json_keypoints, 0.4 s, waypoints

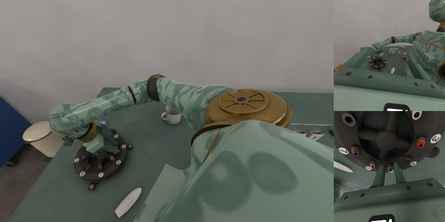R 422 -209 60, -26 -28 -93, 81 -59 -5, 25. L 314 241 408, 10 -99 -7, -99 -10 -12, 110. Base. Head -61 44. Camera 105 -72 529, 35 -63 -69, -87 -48 0
{"right": {"points": [453.1, -175.5, 171.2, 403.8, -195.4, 61.3, 440.2, -221.9, 59.0]}, "left": {"points": [301.3, 359.8, 416.2, 249.5, 234.5, 400.5, 378.1, 246.9, 415.6]}, "base": [0.0, 0.0, 0.000], "head": [-1.065, 0.768]}

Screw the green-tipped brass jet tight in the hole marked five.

{"right": {"points": [453.5, -177.1, 173.7, 414.0, -200.9, 62.0, 435.0, -219.5, 62.1]}, "left": {"points": [301.3, 359.7, 416.2, 249.6, 234.4, 400.5, 378.1, 246.8, 415.6]}}
